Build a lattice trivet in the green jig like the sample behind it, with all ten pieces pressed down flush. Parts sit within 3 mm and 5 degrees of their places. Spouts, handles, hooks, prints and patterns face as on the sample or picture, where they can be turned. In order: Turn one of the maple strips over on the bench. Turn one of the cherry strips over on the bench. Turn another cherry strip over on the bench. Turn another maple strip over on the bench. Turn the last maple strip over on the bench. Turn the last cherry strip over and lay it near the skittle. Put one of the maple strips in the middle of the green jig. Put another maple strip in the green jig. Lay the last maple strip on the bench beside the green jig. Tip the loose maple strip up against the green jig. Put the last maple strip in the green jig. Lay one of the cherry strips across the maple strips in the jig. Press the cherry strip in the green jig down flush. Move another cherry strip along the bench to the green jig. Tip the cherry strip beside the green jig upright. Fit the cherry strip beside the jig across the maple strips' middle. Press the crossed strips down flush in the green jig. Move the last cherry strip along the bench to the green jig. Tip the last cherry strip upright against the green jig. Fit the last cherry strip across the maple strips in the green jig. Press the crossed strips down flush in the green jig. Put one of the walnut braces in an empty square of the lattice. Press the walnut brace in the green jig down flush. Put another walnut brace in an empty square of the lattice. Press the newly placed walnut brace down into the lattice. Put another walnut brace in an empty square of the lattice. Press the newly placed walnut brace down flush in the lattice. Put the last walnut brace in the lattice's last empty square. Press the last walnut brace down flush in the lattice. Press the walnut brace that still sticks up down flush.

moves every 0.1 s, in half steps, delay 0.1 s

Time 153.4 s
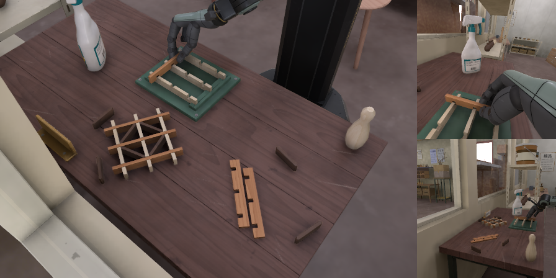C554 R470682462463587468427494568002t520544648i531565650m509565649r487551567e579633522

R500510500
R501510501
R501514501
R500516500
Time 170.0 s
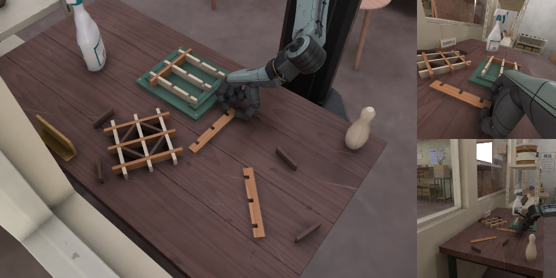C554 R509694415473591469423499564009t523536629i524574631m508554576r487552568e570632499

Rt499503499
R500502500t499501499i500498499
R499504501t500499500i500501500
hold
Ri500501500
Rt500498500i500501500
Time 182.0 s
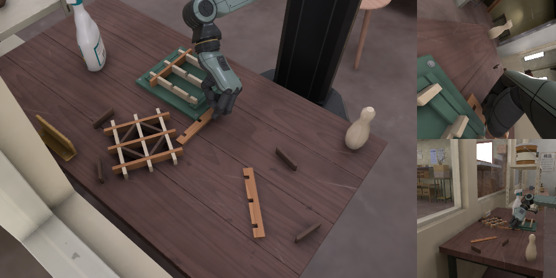C554 R497689412469587461577499437000t527553596i523559649m508552590r487548580e556630503

R494492503
R493492504
R493494504
R493494504i501494498
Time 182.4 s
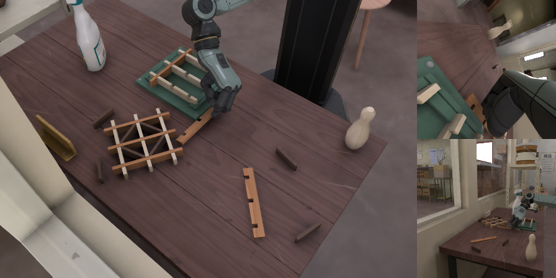C554 R497688412469587461577499436000t527553596i523560650m508552590r487548580e556630503

R493494504i501493498
R492494503i501492497
R493496504
R493500504
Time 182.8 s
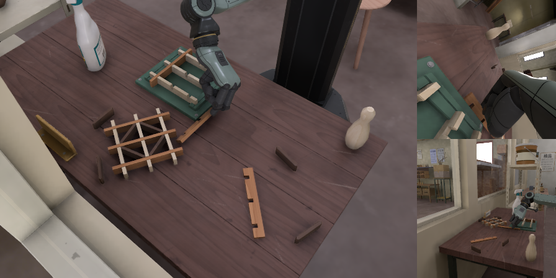C554 R496686413469587461577499436000t527553596i523559649m508552590r487548580e555630503

hold
Ri500497499
hold
hold
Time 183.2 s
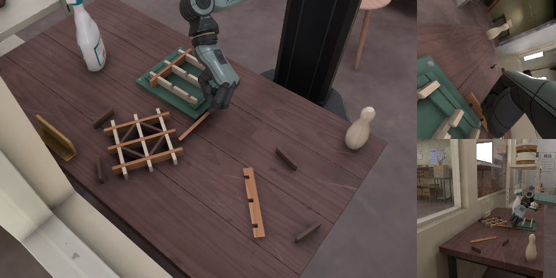C554 R495685413468587461577499436000t527552597i523556648m508552590r487548580e555630503

hold
R497504503
R496502504
R494500506
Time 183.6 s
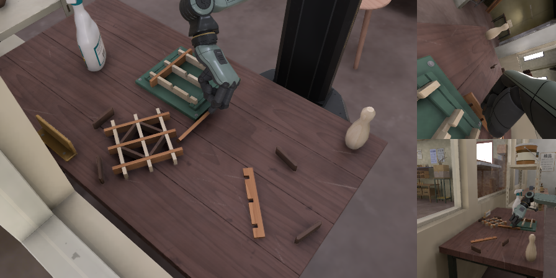C554 R495685413468587461577500436000t527553596i523557649m508552590r487548580e555630503

R493500504
R493502504
R496502504i500498499
hold
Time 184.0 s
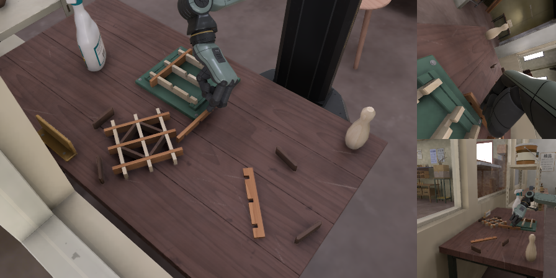C554 R494685414468587461577500436000t527553596i523556648m508552590r487548580e555630503

hold
R500502500
Ri500500499
hold
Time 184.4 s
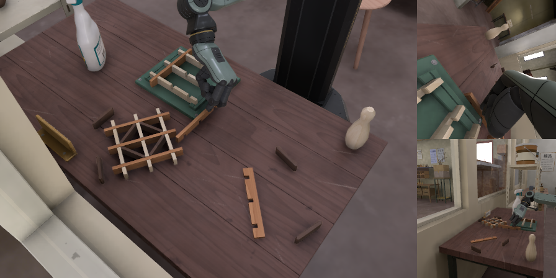C554 R494685414468587461577500436000t527552597i524555648m508552590r487548580e555630503

Ri500501500
R500500500
R499498501
R499494501i499502500
R500490500
R500482500
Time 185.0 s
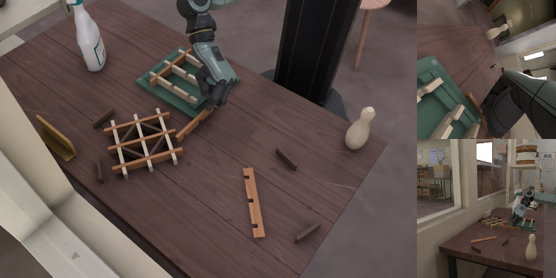C554 R494684414468587461577500436000t527552597i523555648m508552590r487548580e555630503

R500474500i500502501
R500468500
R500468500
R500474500
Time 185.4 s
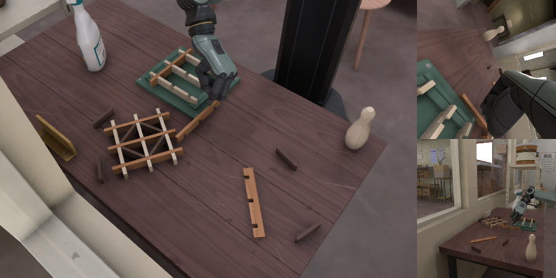C554 R494678415468587461577500436000t527553597i523557649m508552590r487548580e555630503

R500482500
R500490500
hold
hold
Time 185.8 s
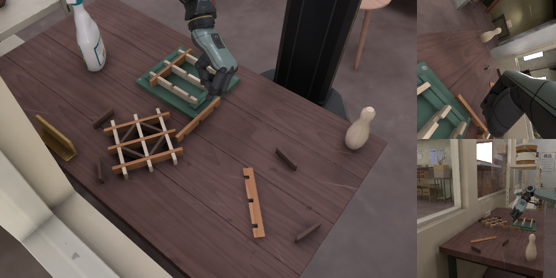C554 R494675415468587461577500436000t527553596i523558649m508552590r487548580e554630503

hold
Rt500500503i499504501m500500501
Rt499499518i499520504m499501513
Rt496480544i501543505m498512537
Rt493447549i503552502m499545554
Rt494440533i505550497m501569545
Rt497455509i507530495m502552523
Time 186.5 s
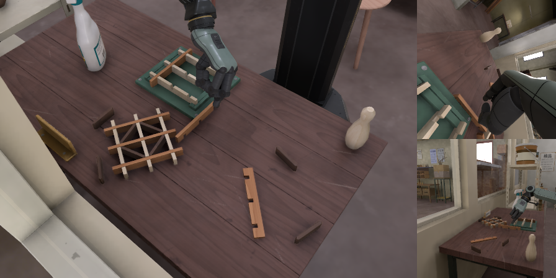C554 R494675415468587461577500436025t523535639i524593655m506564628r487548580e554630503

Rt499478498i505517496m502530503
Rm501513499
Rt499496499
hold
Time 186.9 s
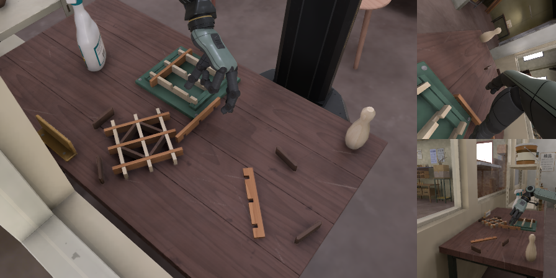C554 R494675415468587461577500436115t520488648i530623650m508621650r487548580e554630503

R497496497t500503501i500496500m500493500
R496490493t500507501i500492500m500488500
R486488483t500510501i500490500m500487500
R468492469501500496500t500511500i501490500m500489500
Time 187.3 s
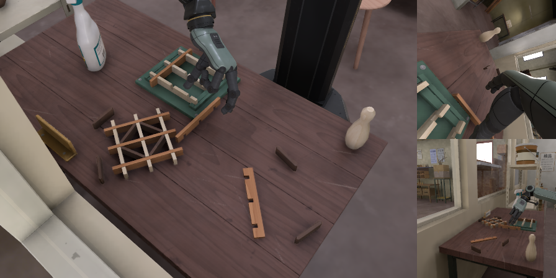C554 R493674414468587461577500436110t519490648i530620650m508619650r487548580e554630502

R457494458503500491500t500510499i500490500m500490500
R453496454501500487500t500510500i500489500m500490500
R461498462501500487500t500511500i500489500m500489500
R474498475t500511500i500489500m500489500
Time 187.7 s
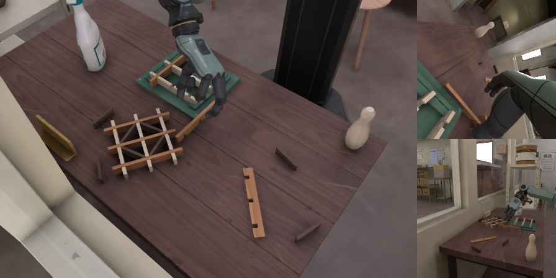C554 R485672406474589462577496436083t520504648i530607650m508605650r487548580e542625494

R489498486t500512500i500489500m500489500
Rt500511500i500489500m500489500
R500500500t500511500i500489500m500489500
Rt500509500i500489500m500489500
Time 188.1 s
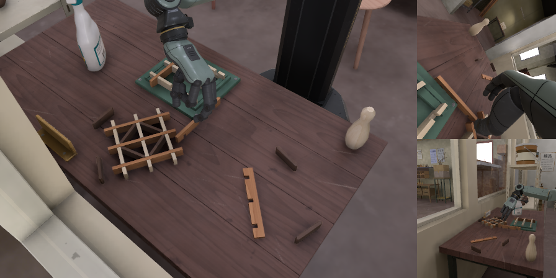C554 R482672402476590463577494436055t519518649i530593650m508591650r487548580e537622490

Rt500509500i500489500m500489500
Rt500509500i500490500m500495500
R500496500t500510500i500495500m500495500
R500486500t500499500i500499500m500499500e500486500
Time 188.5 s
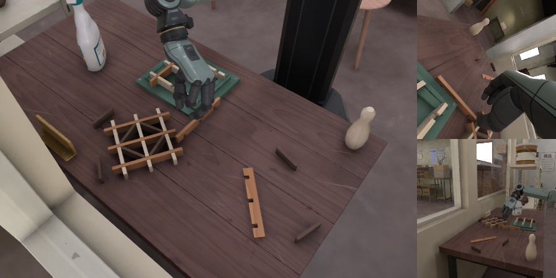C554 R481672402476590463577494436031t519529649i531579650m508579650r487548580e538622490

R500476500t500503499i500498499m500495499r500500498e500474500
R500474500t500501500i500499500m500499500r500501500e500470500
R501484501t500501500i500501500r500500501e500482500
Rt500504500i500499500m500499500r500500499
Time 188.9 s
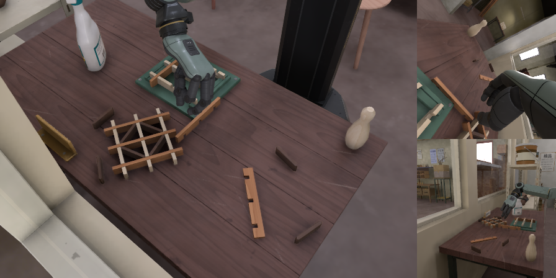C554 R481668402476590463577494436024t520533648i531576649m508575649r487548579e537618490

Rt500501500i500499500m500501500r500499500
Ri500500501m500499500
Rt500505499i500498500m500499500r500500499
Rt500501500i500501500m500500501r500501500
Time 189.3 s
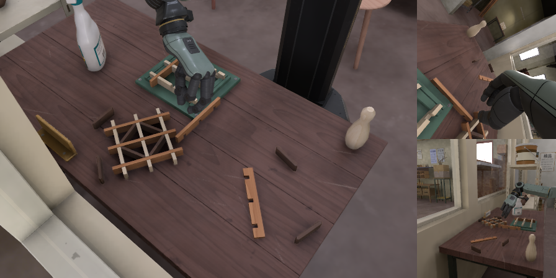C554 R482667402476590463577494436022t520535648i531576650m508576649r487548579e538617490

R500506500i500500499m500501500
R500516500i500501500r500500501
R500532500m500501500
R500550500
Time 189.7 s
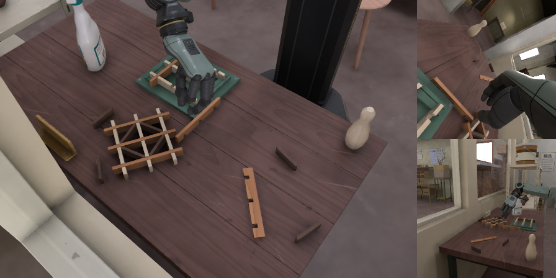C554 R482669402476590463577494436021t520536648i531576649m508576650r487549579e538617490

R500550500
R500536500
R500518500
R500506500
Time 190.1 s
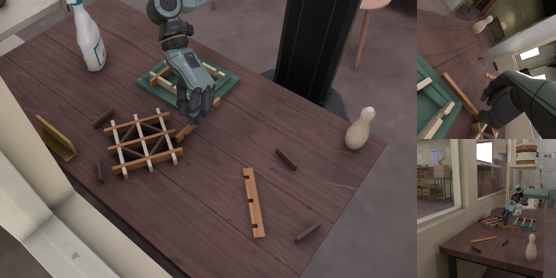C554 R481679402476590463577494436021t520536648i531576650m508576650r487548579e537617490

hold
hold
R501506501
R501516501
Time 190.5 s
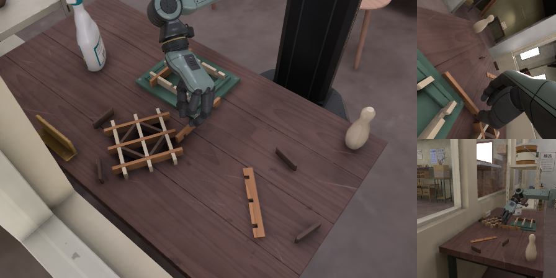C554 R481680402476590463577494436021t520536648i531576650m508576650r487548579e537617490

R500528500
R499536499
R501532499
R500520500
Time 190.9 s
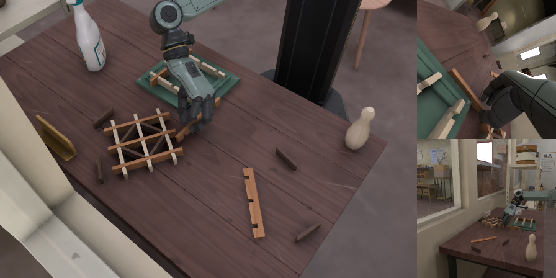C554 R482686402476590463577494436021t520536648i531576650m508576650r487548579e536616489

R500508500
hold
hold
R500502500t500501500i500499500m500498500
Rt500504500i500496500m500495500
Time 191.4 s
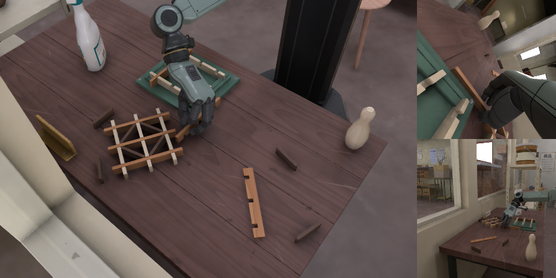C554 R482688402476590463577494436021t520536648i531576650m508576650r487548579e536616489

Ri500496500m500495500
Rt500504500i500495500m500495500
Rt500503500i500495500m500495500
Rt500503500i500495500m500495500
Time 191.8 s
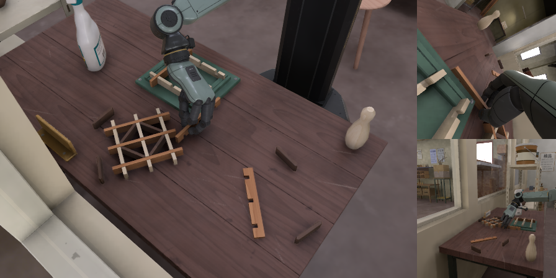C554 R482688402476590463577494436013t520540648i531572650m508571650r487548579e535616489

Rt500503500i500495500m500494500
Rt500499500i500495500m500499500
Ri500495500
R500500500t500506498i499498499m500496498
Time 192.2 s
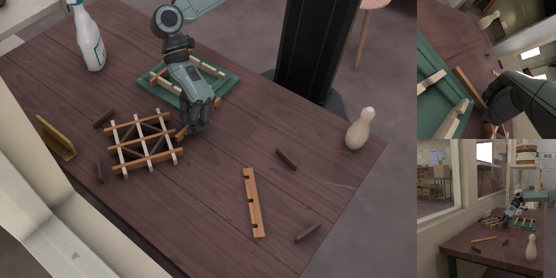C554 R482688402476590463577494436006t520541649i531567650m508567651r487548579e535616489

R500490500t502520494i498493497m499490496r500500497
R499476501t503530489i497488494m499485493r500500496
R500452503t504532486i497485493m498485492
R499434510t503531487i497484493m498484492r500500497
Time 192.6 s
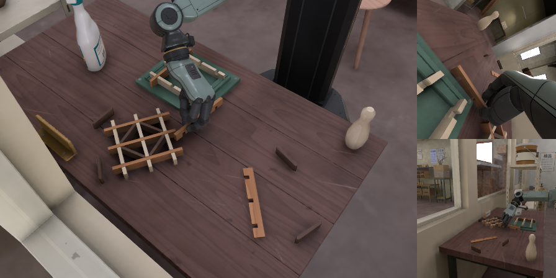C554 R481686402476590463577494436003t520543648i530566650m508565650r487548577e536616489

R492432534501500499500r500500497
R485444561504498496500r500500497
R480464581504498496500r500501497
R477482592504500496500r500501497
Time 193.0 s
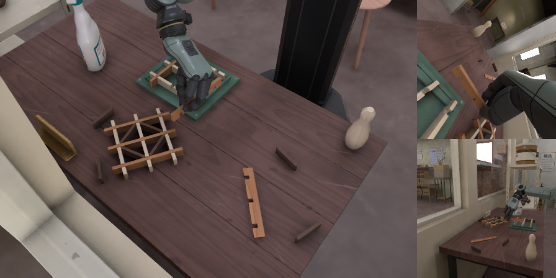C554 R480672409477590464577494437003t520544648i531566650m507565650r487548573e538618493

R477496598506500494500
R477504595506500497500r500501497
R480512584506500497500
R483520570
